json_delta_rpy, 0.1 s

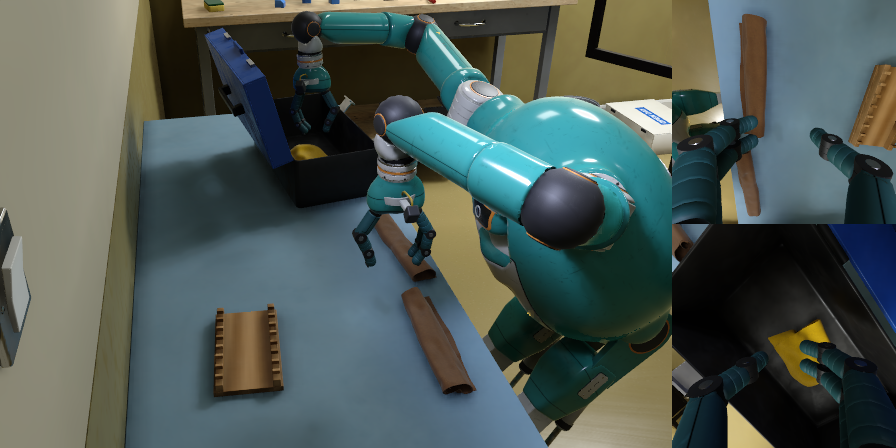R 402 -470 136, -5 10 -99, 88 -47 -9, 34, tips 0 -26 146, 12 25 147, -12 25 147. L 397 170 170, 0 0 -100, 100 -1 0, 57, tips 0 38 146, 12 -37 147, -12 -36 147. Base. Camera 688 1075 788, -18 -84 -51, -98 21 0

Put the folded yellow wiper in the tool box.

{"right": {"position": {"x": -0.3, "y": -4.4, "z": -0.9}, "rotation": {"roll": 0.9, "pitch": 0.2, "yaw": -4.2}}, "left": {"grip": 0.46}}
